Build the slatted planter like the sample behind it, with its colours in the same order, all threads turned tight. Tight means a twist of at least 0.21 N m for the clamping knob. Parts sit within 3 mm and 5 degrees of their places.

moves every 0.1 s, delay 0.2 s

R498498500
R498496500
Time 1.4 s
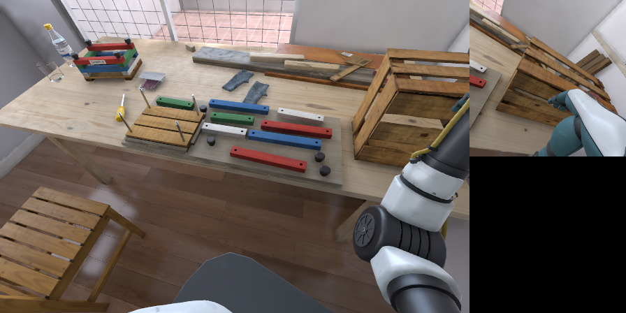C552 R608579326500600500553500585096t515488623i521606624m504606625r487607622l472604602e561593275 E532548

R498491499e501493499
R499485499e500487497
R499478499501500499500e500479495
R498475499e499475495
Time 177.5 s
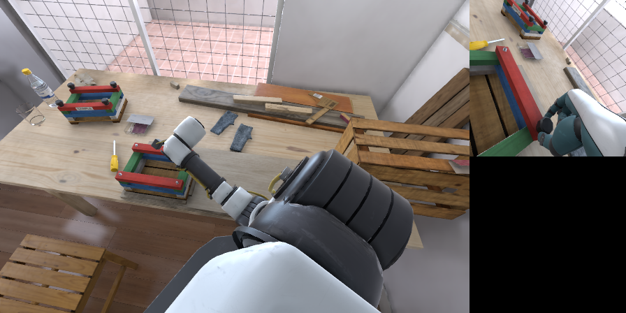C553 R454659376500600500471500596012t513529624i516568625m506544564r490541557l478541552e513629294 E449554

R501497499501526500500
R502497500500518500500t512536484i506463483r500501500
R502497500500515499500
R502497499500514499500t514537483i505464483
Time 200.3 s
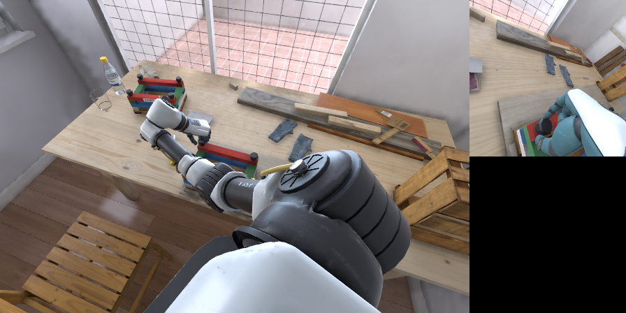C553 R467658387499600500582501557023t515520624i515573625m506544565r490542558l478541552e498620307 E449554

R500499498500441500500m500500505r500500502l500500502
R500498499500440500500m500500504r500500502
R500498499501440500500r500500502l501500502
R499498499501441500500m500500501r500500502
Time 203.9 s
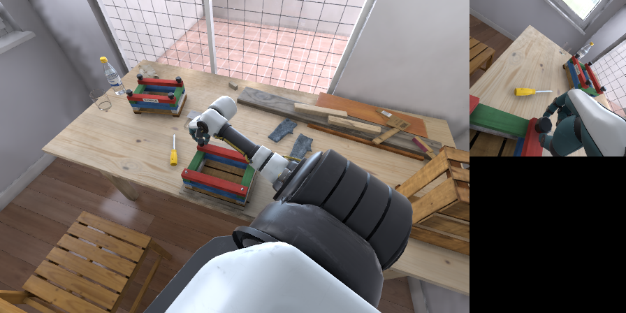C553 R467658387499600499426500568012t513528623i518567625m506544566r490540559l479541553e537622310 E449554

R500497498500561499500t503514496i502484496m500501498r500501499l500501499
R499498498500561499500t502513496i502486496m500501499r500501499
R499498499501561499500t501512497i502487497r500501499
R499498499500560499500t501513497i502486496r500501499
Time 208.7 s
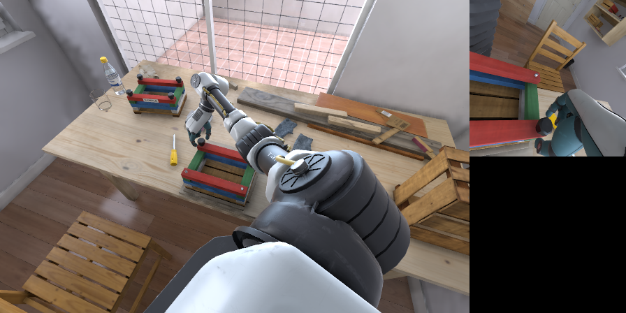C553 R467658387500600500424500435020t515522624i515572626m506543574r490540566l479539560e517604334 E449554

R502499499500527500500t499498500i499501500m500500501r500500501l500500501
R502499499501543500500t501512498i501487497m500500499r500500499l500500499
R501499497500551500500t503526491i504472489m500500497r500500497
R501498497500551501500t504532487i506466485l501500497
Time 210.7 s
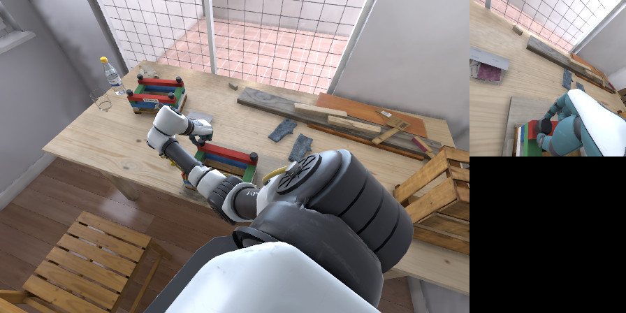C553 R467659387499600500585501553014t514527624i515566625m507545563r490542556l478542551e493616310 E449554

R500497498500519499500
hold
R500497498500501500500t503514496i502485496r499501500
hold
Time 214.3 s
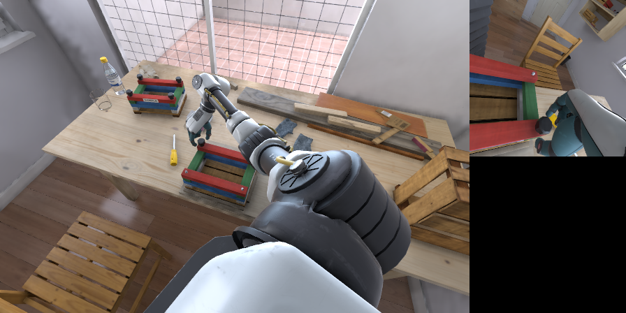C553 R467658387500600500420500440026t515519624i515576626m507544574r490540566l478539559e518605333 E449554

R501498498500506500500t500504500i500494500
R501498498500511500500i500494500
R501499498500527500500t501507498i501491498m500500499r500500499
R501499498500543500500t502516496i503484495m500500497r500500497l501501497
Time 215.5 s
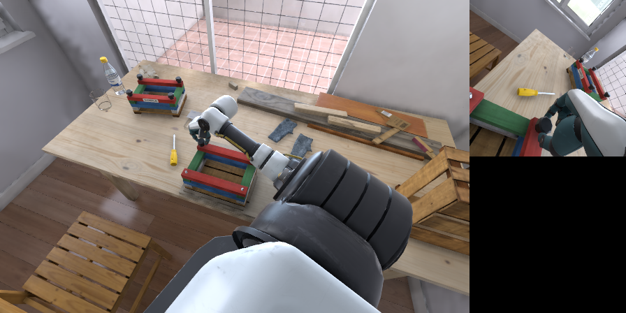C553 R467659387499600499420500561012t513528624i515567625m507544568r490540560l479540554e539621312 E449554

R499498498501558499500t504518495i503480494m500500497r500501498l500501498
R499498498501559499500t503517495i503481494m500501498
R499498498500559499500r500501499l500501499
R499498498500558499500t503515496i503483495r499501499
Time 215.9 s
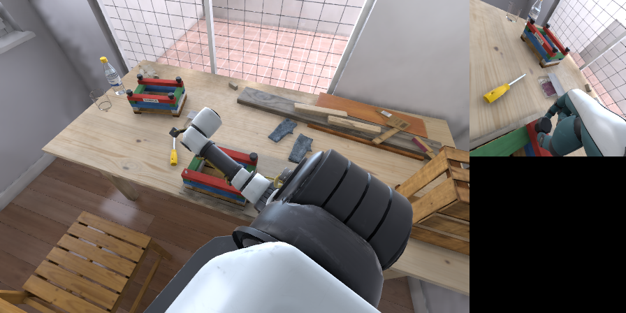C553 R467659387499600500485500599012t515528624i515567625m507544564r490541557l478541552e520627302 E449554

R499498499500558499500i502483495r499501499
R499498499500558499500r500502499
R499497499500559499500
R499498499500559499500t504515496i502485496r500501500
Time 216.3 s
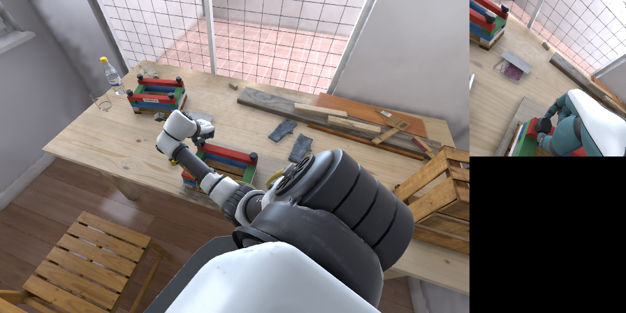C553 R467659387499600500559501581013t514527624i516566625m507545563r490542556l478542551e501622305 E449554

R499497499500552499500
R500497499500533499500t504514496i501486496
hold
Rt505513497
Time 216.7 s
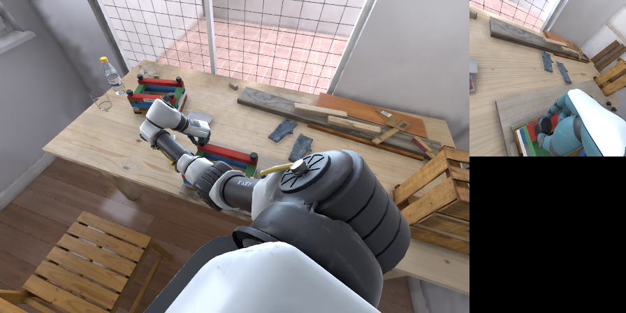C553 R467659386499600500598501521013t514527624i516567625m507545563r490543556l478542551e488610315 E449554

hold
Rt504512497i502488497
R500497499500499500500t501506499i501495499
R500497499500497500500t499500500i500501500
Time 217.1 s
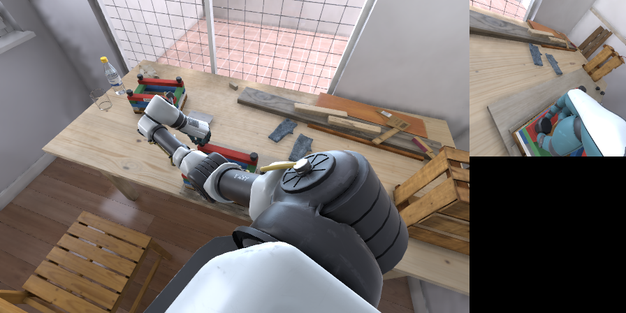C553 R467659386500600500599500516014t515527624i515566625m507545563r490543556l478542551e487609315 E449554

R500498499500492500500t499498500i500503500
R500498499500487500500t500496500i500504500
R500499499500473500500t500493500i500507500m500499504r500499502l500499501
R500499498500456500500t501494500m500500506r500498506l501498505
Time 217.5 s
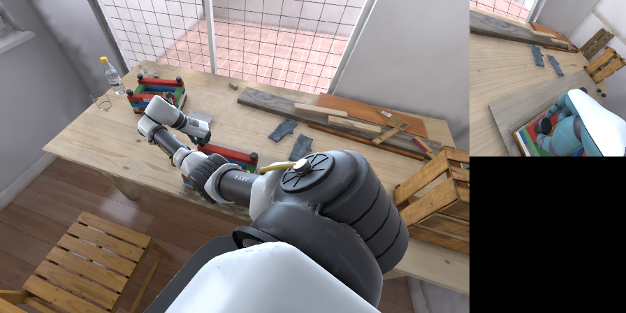C553 R467659386500600500597500523017t514524624i515569625m507545563r490543556l478542551e489611313 E449554

R501499498500444500500i500503500m500500506r500499504l500499503
R501498498501440500500m499500506r500498506l501498503
R501497499501440500500m499499505r500499505l501499504
R500498499501439500500r500498503
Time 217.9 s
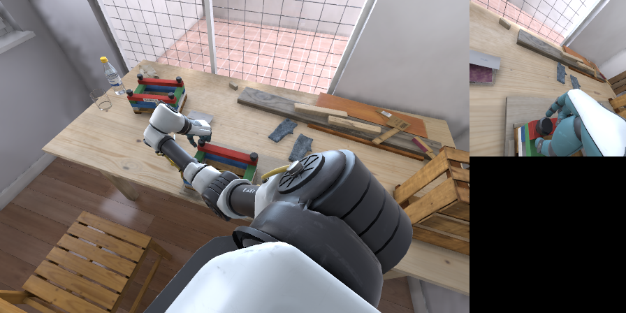C553 R467659387499600499568501574026t515518624i515575625m507544569r490542561l478540555e502623304 E449554

R500498499500440500500m500500502r500500502
R500499499500439500500l500500502
R499499499500440500500
R499499499500441501500
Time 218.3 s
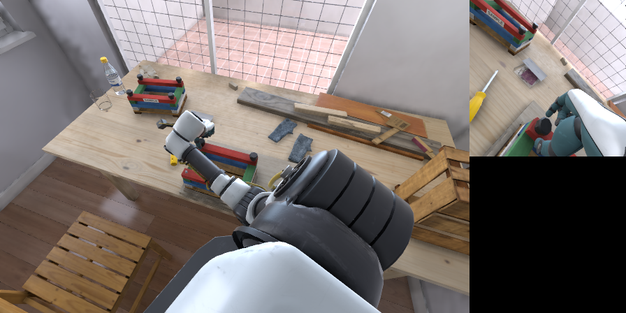C553 R467659387500600500492500600026t515518624i515575625m506543574r490540565l479539558e523627303 E449554

R499498499499444501500
R500498500499445501500
R500498500499447501500
R500498500499449501500
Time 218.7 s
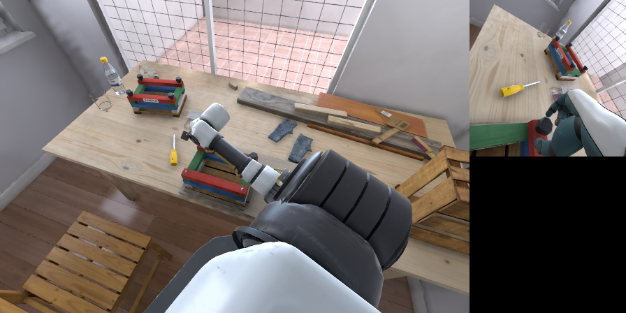C553 R467659386501600500424500564026t515518624i515575625m506544574r490540566l479539560e539620314 E449554

R499498500499449500500
R499498500499449500500
R499498500499448500500
R500498499500450500500
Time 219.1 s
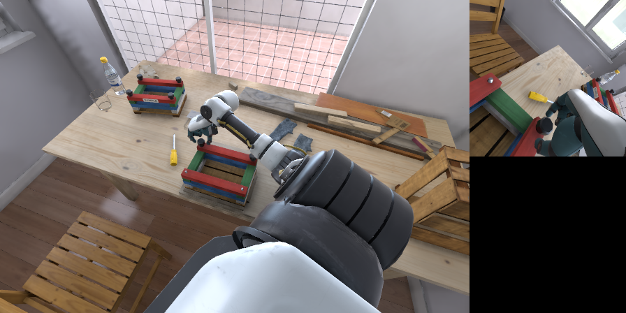C553 R467659387501600500400501499026t515518624i515575625m506544574r490540566l479539560e535612326 E449554

R499498499500452500500
R500498499500456500500
R499497498499469500500
hold
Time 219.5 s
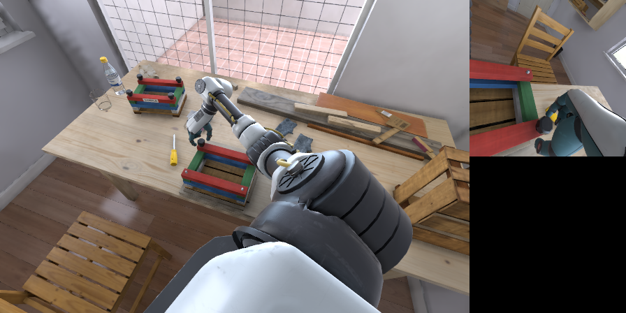C553 R467659387500600501422500438026t515518624i515575625m506544574r490540566l479539560e515603334 E449554

hold
R502497498501500500500
hold
hold
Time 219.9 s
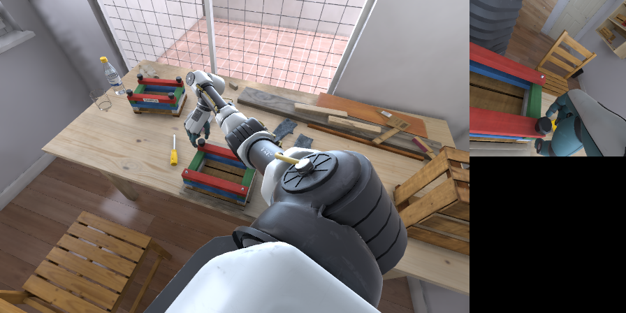C553 R467659387500600500435500424026t515518624i515575625m506544574r490540566l479539560e510600335 E449554

hold
R499498498500501500500t500505500i500495500
R499498498500502500500
R500498498500505500500t500505500i500495500
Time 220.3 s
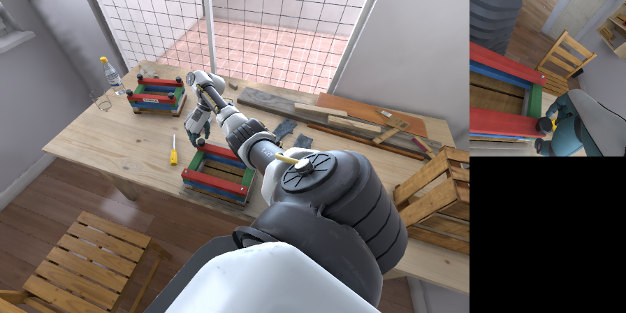C553 R467659387500600500435500424026t515518624i515575625m506544574r490540566l479539560e510600335 E449554

R501498498500509500500t500504500i500495500
R502499498500523500500t500504500i500495500
R502499498500538500500t500504500i500495500
R502498498500548500500t500504500i500499500
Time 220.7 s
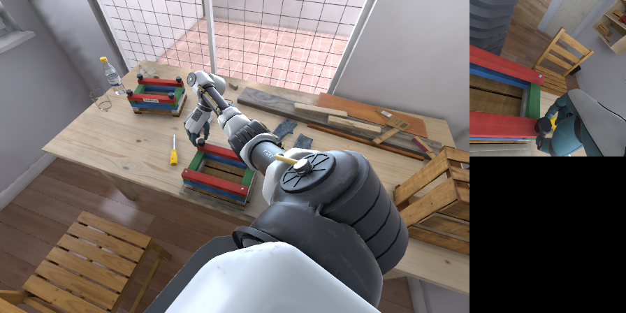C553 R467659387500600500428500430017t515524624i515569626m506544574r490540566l479539560e516604334 E449554

R501497498500550500500t501505499i501492498
R500498498500550501500t502520494i503477492m500500498r500500498l500501498
R500498498501547501500t504532487i506464484m500500497r500500497l501500497
R500497498501543501500t505536484i507461482m500500497r500500497l501500497
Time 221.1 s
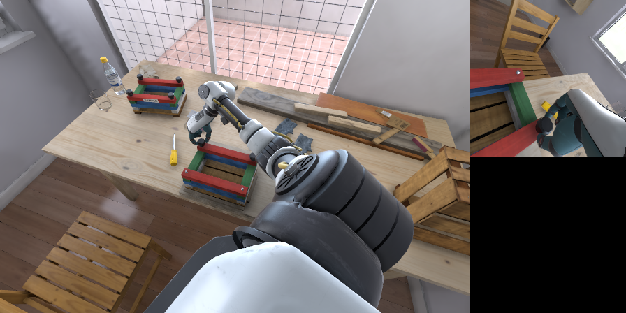C553 R467659387501600499401501485014t514527624i515569626m506544574r490540566l479539560e536612325 E449554

R500497498501541501500t505536484i507461482m500500497r500500497l501500497
R500497498500541500500m500500497r500500497
R500497498500541500500t506535484i507461481m500500497r500500497l500500498
R500497498501541500500m500500497r500500497l500500498
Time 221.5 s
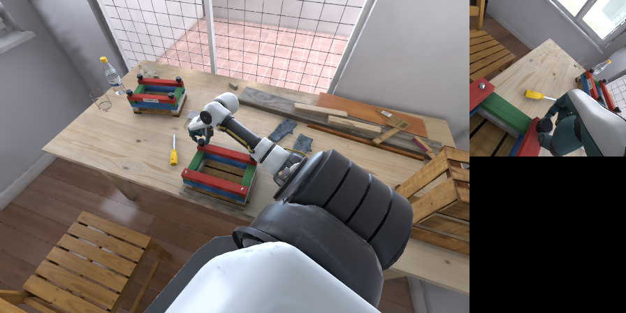C553 R467659386500600500409500542012t514529624i516568625m506544570r490540562l479539556e541618316 E449554

R500497498501541500500
R500497498501540499500m500500497r500501498l500501498
R500497498500541499500
R500497498500541499500m500500497r500501498l500501498
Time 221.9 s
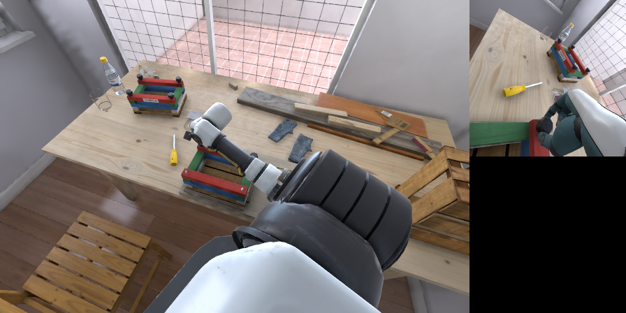C553 R467659386499600500444500583011t513529624i516568626m506544567r490540559l479540553e533625306 E449554

R501497498500541499500
R501497498500538499500t510535484m500501498r499501499l500501499
R501497498500530499500
R501497498500521499500
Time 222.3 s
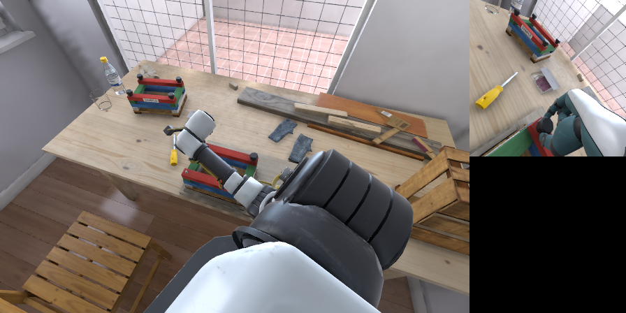C553 R467659386499600500495500600011t510529623i517568626m506544563r490541557l478541551e519627301 E449554

R502497498500516499500t513535484i505461481r500502499
R501498498500497500500
hold
Rt515535484
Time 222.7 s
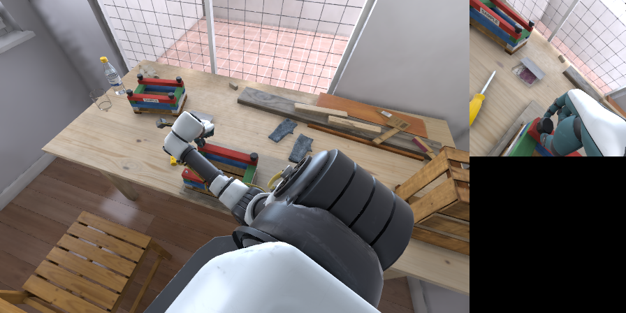C553 R467659386499600500521500598012t509530623i518568626m506545562r490543556l478541551e514627300 E449554

hold
hold
R500498498500505500500
R500498498500508500500
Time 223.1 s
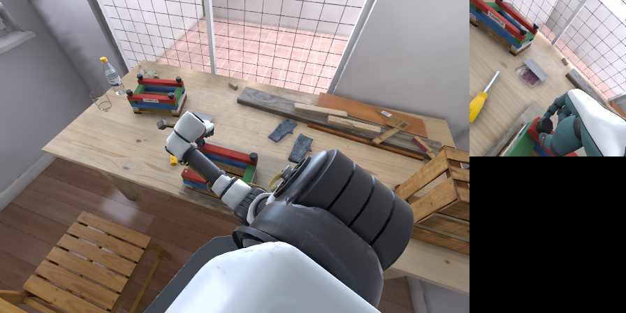C553 R467659386498600500512500599012t512529624i517568626m506545562r490543556l478542551e515627300 E449554

R500498498500510500500t514536484i505462482
R500497498500510499500
R500498498500508499500t515536483
R500498498500504500500
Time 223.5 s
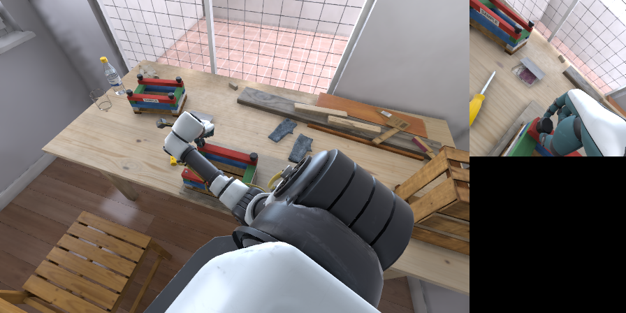C553 R467659386498600500521500598012t511529624i517568626m506545562r490543556l478542551e513627300 E449554

hold
Rt517536483
hold
Rt510519494i502479494
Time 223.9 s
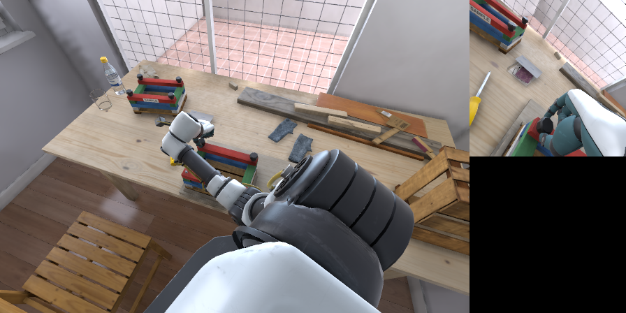C553 R467659386498600500524500597012t511529624i516568626m506545562r490543556l478542551e512627300 E449554

Rt499500500i500499500
Rt499498500i500502500
Rt500496500i500504500
R501494499t502488500i500509500m500499503r500499502l500499501
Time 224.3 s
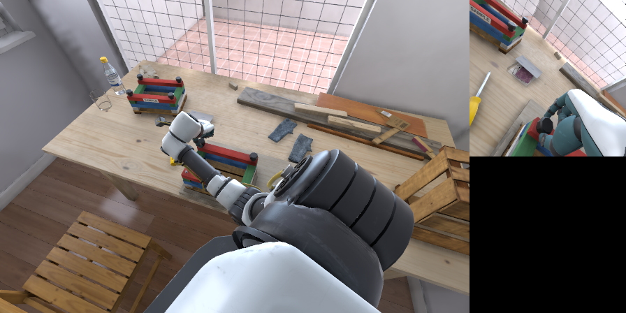C553 R467659386498600500525500597014t510528624i517569626m506545562r490543556l478542551e512627301 E449554

R501488499t503489500i499510499m500499507r500496504l501497503
R500480499t503493500i499505499m500498507r500499505l501498505
R500474499t503499500i499499499m500500506r500499503
R500473499i499497500m500500505r500501504l500500502
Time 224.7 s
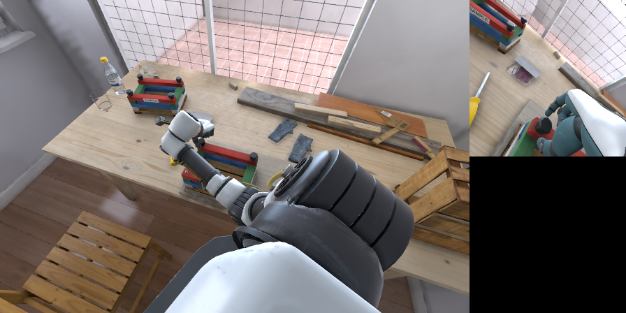C553 R467656386498600500525500597029t513517624i516579625m506543567r490541559l478539553e512626301 E449554

R500478499r500501503l500500502
R499486499r500501503
Rm500500501r500500502l501500502
R500497499
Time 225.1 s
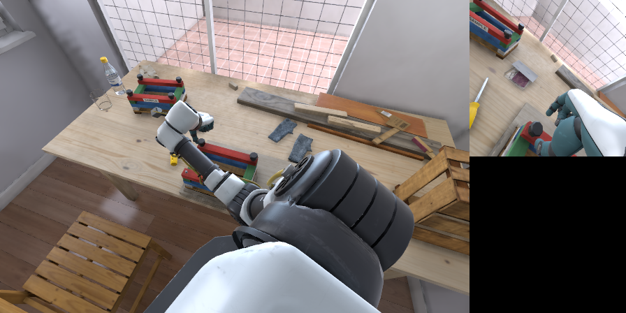C553 R467648386498600500526500597028t515517624i515577625m506543573r490542563l478539557e510625303 E449554

Rr500499501l500500502
Rr500499501
Rl500500501 B500501499
Rr500499501 B498505492
B494513480
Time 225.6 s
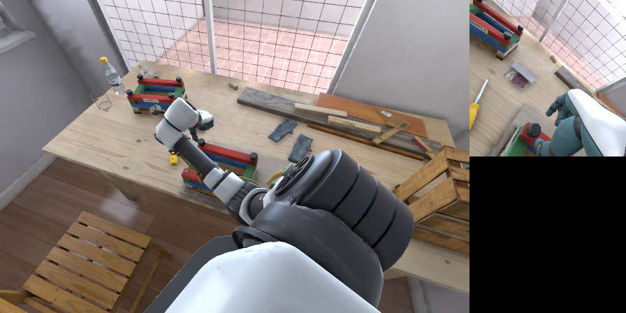C553 R467647386498600500526500597028t515517624i515577625m506543574r490541565l478539559e510625304 E449554

B490523465
B487531451
B484539440
B482544432
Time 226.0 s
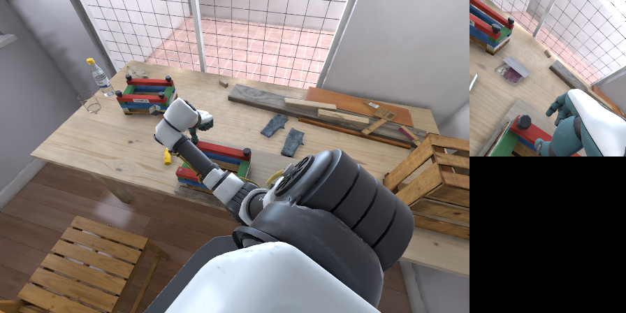C553 R466647385498600500526500597028t515517624i515577625m506543574r490540566l479539560e510625301 E449554

B481547427
B481548426
B482547428
B483543433
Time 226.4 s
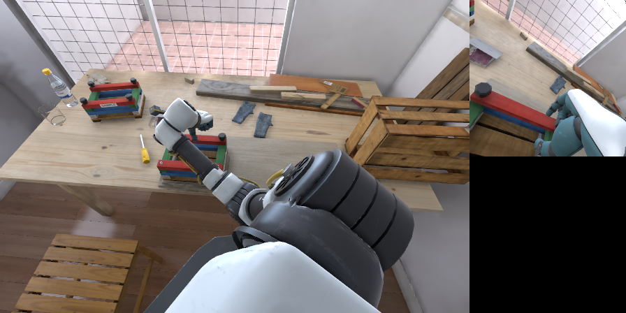C553 R466647386498600500525500597028t515517624i515577625m506543574r490540566l479539560e509625304 E449554

B485538440
B488530452
B491521466
B495512481
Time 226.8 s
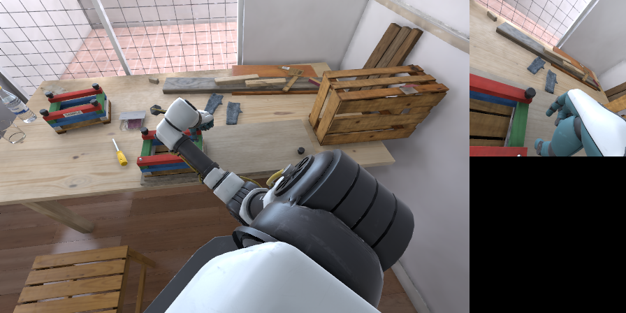C553 R467647387498600501525500597028t515517624i515577625m506543574r490540566l479539560e511625306 E449554

hold
hold
hold
hold
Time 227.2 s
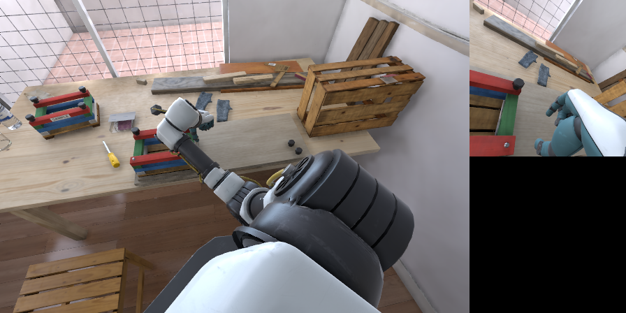C553 R467647387498600500526500597028t515517624i515577625m506543574r490540566l479539560e511625304 E449554

hold
hold
hold
hold
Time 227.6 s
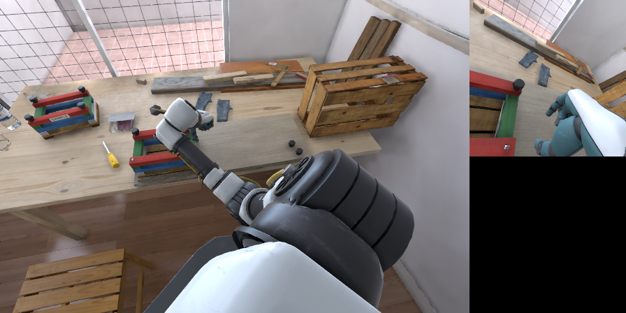C553 R467647386498600500525500597028t515517624i515577625m506543574r490540566l479539560e510625304 E449554

hold
R510501500502503500500
R522503500504506500500
R539507501507511501500
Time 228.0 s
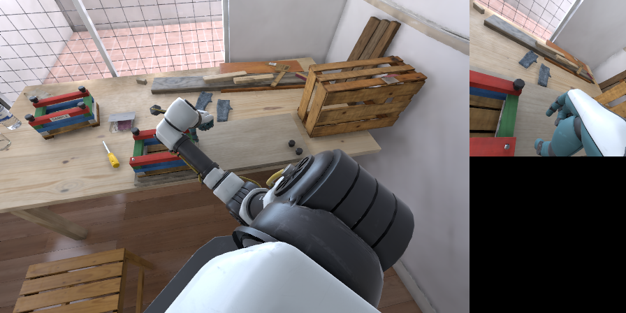C553 R468647386498600501527500596028t515517624i515577625m506543574r490540566l479539560e511625303 E449554

R551510502509514501500
R558512502510516501500
R558512503511517502500
R558512503511517503500
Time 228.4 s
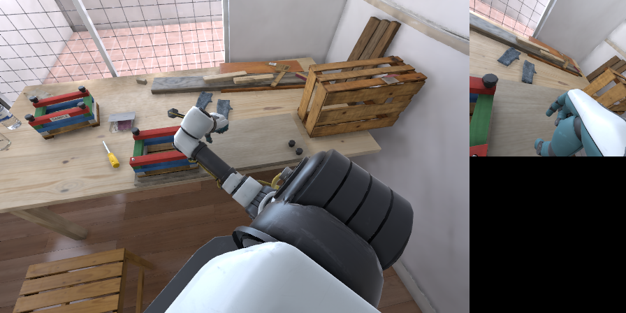C553 R486652388498599512543490590028t515517624i515577625m506543574r490540566l479539560e528628302 E449554

R558513503510517503500
R558512504508516504500
R558512505506516504500
R558512505503516504500
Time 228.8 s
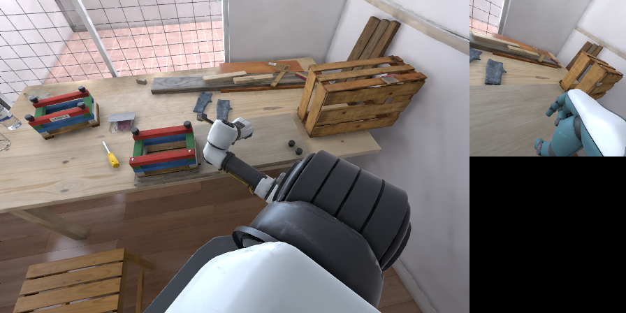C553 R509657390498597526563481576028t515517624i515577625m506543574r490540566l479539560e550624301 E449554

R557512505499517504500
R558512506495517503500
R558512507492517503500
R558512507490516503500
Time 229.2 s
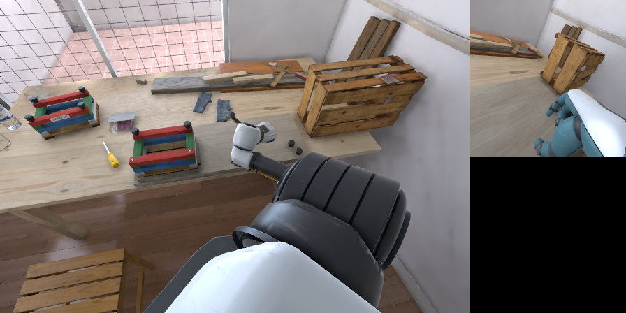C553 R532662393498597526579485560028t515517624i515577625m506543574r490540566l479539560e568612307 E449554

R558511507489517502500
R558511507489517502500
R556511507489517501500
R554512506490515500500
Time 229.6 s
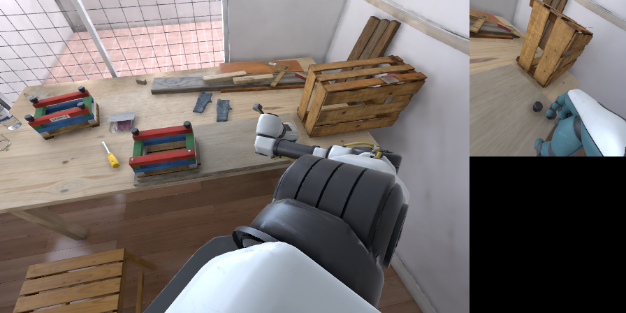C553 R555668395499599513591495542028t515517624i515577625m506543574r490540566l479539560e578595316 E449554

R546512505491513500500
R531514503494509500500
R514516501497505500500
R503511499
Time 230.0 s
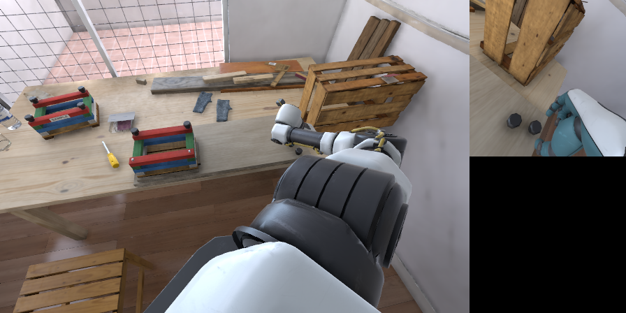C553 R574674397499600501597500525028t515517624i515577625m506543574r490540566l479539560e577593320 E449554

R499504499
hold
hold
hold
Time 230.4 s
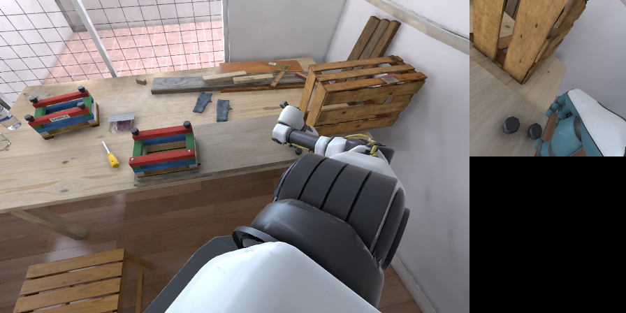C553 R575677397500600500597500523028t515517624i515577625m506543574r490540566l479539560e574597319 E449554

R499505498t500503500i500497500
R498512498500499499500t501512499i501488499m500500498r500501498l500500498
R498517498t500504500i500495500m500501500r500500499l501500500
R498517499t501513498i502487498m500500498r500500498l500501498
R499516499t500495501i500505501m500500502r500500501l500500501
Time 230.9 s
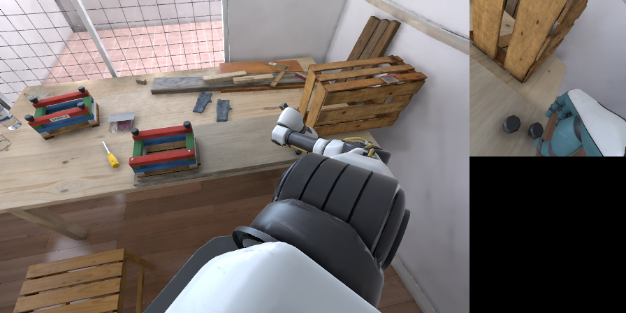C553 R574680397500600500597500524018t515524624i515570625m506543573r490540565l479539559e570602317 E449554

R499512499
R499506499i498508501
R499501499i499503500
hold
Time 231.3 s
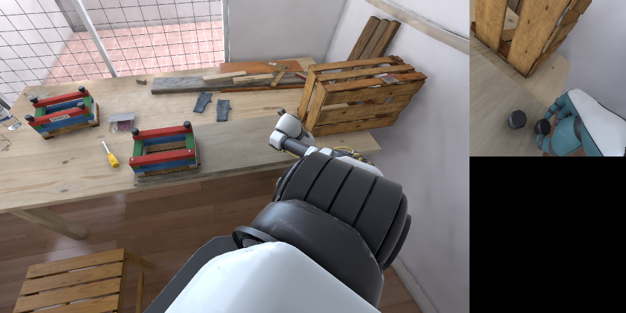C553 R574687397500600500597500524021t515521624i516573626m506543574r490540566l478539559e565607316 E449554

Ri500500499
Ri500499500
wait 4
Rt500506500i500494500
hold
Ri500494500
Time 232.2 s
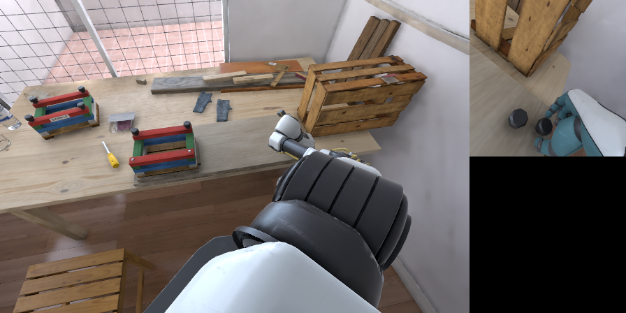C553 R574687397500600500597500524023t515520625i515573626m506543575r490540566l478539559e565607316 E449554

Rt500505500i500495500
Rt500504499i501494499
Rt501516496i502484495m500500497r500500498l500501498
R499492499t502525491i504475490r500500497l501500497
